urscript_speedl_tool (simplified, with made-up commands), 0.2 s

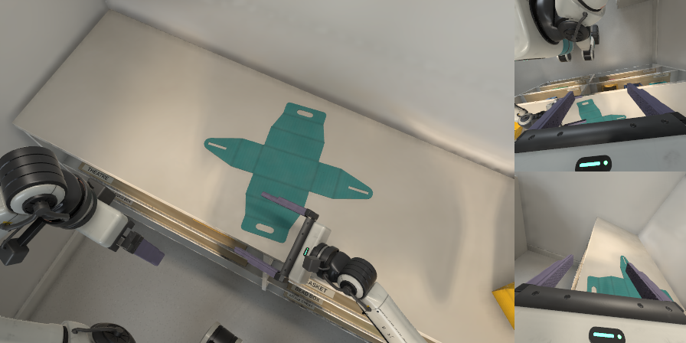R -11 893 250, -78 36 52, 44 -28 85, 128. L -231 676 165, 9 100 -1, -86 9 50, 128. Base. Camera 996, 0 92 39, 100 0 0

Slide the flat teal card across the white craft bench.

right: speedl(in_tool([0.000, 0.000, 0.000, 0.00, 0.00, 0.00]), a=5)
right: rq_move(0)
left: speedl(in_tool([-0.050, 0.081, -0.023, 0.53, -0.22, -0.56]), a=5)
left: rq_move(0)
set_base([0.000, 0.000, 0.00])
